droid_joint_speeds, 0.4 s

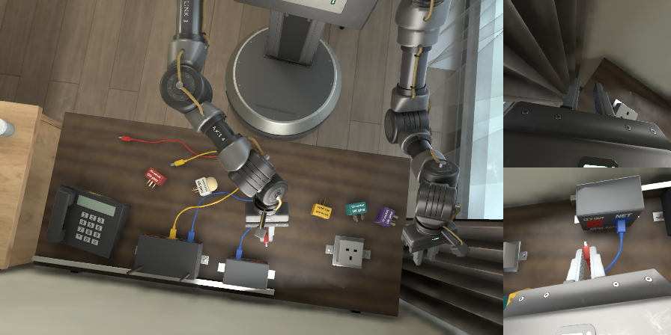R joints 82 -5 -86 55 -58 -33 -57, 718 63 869, 59 16 -79, 26 -97 0, 12. L joints 40 15 11 98 -27 -100 -142, 671 456 950, 58 33 -74, 50 -87 0, 26. Torso joints 670. Base. Camera 680 12 1919, -13 -3 -99, -24 97 0

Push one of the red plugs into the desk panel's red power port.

[-0.05, -0.21, -0.05, -0.59, 0.19, 0.06, -0.10, 1.00, 0.00, 0.00, 0.00, 0.00, 0.00, 0.00, 0.00, 0.77, 0.000, 0.000, 0.000, 0.000]
